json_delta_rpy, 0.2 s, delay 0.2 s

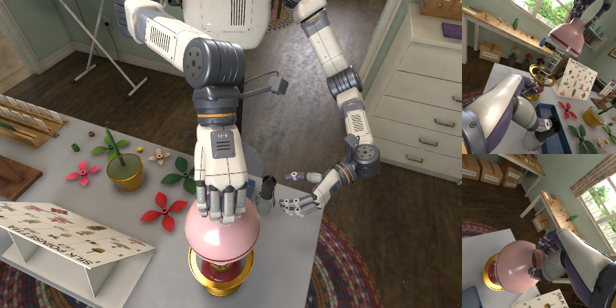R 777 11 419, 6 -9 -99, 98 22 4, 48, tips 15 16 124, 21 77 125, 4 82 125, -12 75 122, -28 77 109. L 624 173 208, -23 -88 -40, -97 26 0, 71, tips 15 -4 124, 21 -89 126, 4 -90 126, -12 -90 122, -27 -92 108. Base. Camera 1022 17 829, -64 0 -77, -1 100 1

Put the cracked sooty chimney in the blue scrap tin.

{"right": {"grip": 0.34}, "left": {"position": {"x": -11.5, "y": 3.8, "z": -29.2}, "rotation": {"roll": -7.2, "pitch": 1.8, "yaw": -0.2}}}
